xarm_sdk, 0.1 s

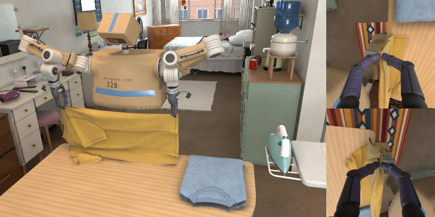R 210 -313 261, -30 0 -95, -95 -3 30, 0, tips 0 -11 144, 0 6 144. L 200 316 257, -30 0 -96, 96 3 -30, 1, tips 0 10 144, 0 -7 144. Base. Camera 1523 600 831, -90 -24 -37, -24 97 -3
right.set_servo_cartesian([209.7, -313.3, 260.9, 162.7, 0.5, -88.1])
right.set_gripper_position(3)
right.move_thumb(0.0, -10.6, 143.6)
right.move_index(0.0, 6.4, 143.5)
left.set_servo_cartesian([200.1, 315.8, 257.2, -162.8, -0.6, 91.5])
left.set_gripper_position(4)
left.move_thumb(0.0, 10.1, 143.6)
left.move_index(0.0, -7.1, 143.8)
base.move(0.0, 0.0, 0.0)

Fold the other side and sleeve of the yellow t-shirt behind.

right.set_servo_cartesian([219.5, -313.0, 250.7, 163.4, 0.5, -88.1])
right.set_gripper_position(0)
right.move_thumb(0.0, 11.6, 131.3)
right.move_index(0.0, -24.6, 122.5)
left.set_servo_cartesian([209.8, 316.2, 247.1, -163.2, -0.5, 91.5])
left.set_gripper_position(0)
left.move_thumb(0.0, -12.3, 130.7)
left.move_index(0.0, 24.3, 123.3)
base.move(0.2, -0.1, 0.0)
